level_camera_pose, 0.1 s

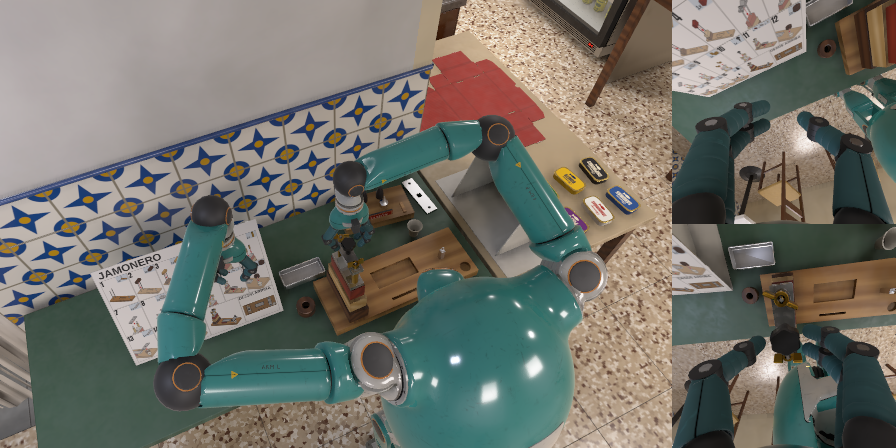R 20 1016 656, -1 100 0, 93 1 36, 40, tips 0 -29 145, 12 28 146, -12 28 146. L -239 993 553, 0 100 0, 100 0 -7, 30, tips 0 24 145, 12 -23 147, -12 -23 147. Base. Camera 1336, -1 82 57, 100 1 0
R505754414499600500593501536040t500500500i500500500m500500500 L440748388500600500600500493030t500500500i500500500m500500500 B500500500

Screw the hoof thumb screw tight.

R505754414499600500564501576041 L440748388500600500600500493029m500501500
